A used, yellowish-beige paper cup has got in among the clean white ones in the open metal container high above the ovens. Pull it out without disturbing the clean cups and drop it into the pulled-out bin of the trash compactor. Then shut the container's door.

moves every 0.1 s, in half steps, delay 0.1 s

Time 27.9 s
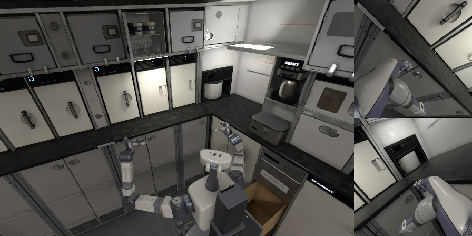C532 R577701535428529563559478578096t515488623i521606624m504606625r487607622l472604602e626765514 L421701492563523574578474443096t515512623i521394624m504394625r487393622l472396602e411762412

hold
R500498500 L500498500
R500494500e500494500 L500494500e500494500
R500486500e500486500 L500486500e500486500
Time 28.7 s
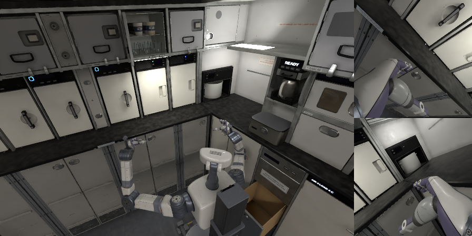C532 R577697535428529563559478578096t515488623i521606624m504606625r487607622l472604602e626761514 L421697492563523574578474443096t515512623i521394624m504394625r487393622l472396602e411758412

R500454500e500454500 L500454500e500454500
R500448500e499448503 L500448500e499450503
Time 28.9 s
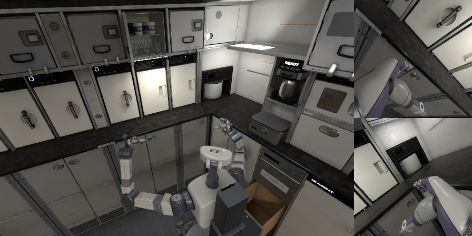C532 R577693535428529563559478578096t515488623i521606624m504606625r487607622l472604602e626757514 L421693492563523574578474443096t515512623i521394624m504394625r487393622l472396602e411754412

R500450500e499450503 L500450500e499452503
R500454500e498454501 L500454500e499456503
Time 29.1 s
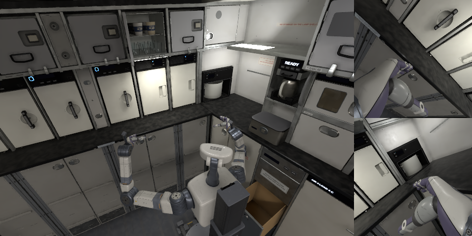C532 R577688535428529563558478578096t515488623i521606624m504606625r487607622l472604602e626752514 L421687492563523574578474443096t515512623i521394624m504394625r487393622l472396602e411748412

R500454500e500454500 L500456500e500456500
R500456500e500456500 L500456500e500456500
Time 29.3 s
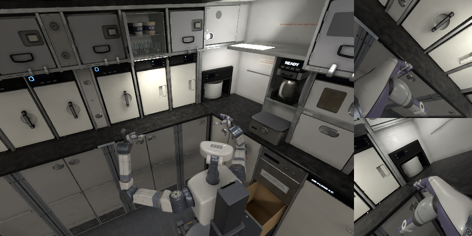C532 R577683535428529563558478578096t515488623i521606624m504606625r487607622l472604602e626747514 L421683492563523574578474443096t515512623i521394624m504394625r487393622l472396602e411744412

R502458499e500458500 L499456498e500458500
R500460500e500460500 L500458500e500458500
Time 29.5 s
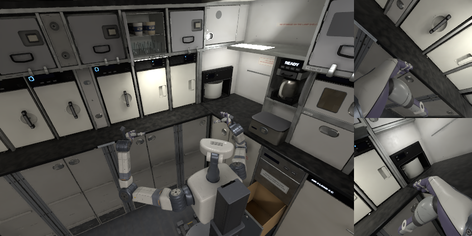C532 R577678535428529563558478578096t515488623i521606624m504606625r487607622l472604602e626742514 L421678492563523574578474443096t515512623i521394624m504394625r487393622l472396602e411739412

R500458500e500458500 L500458500e500458500
R500458500e500458500 L500460500e500460500
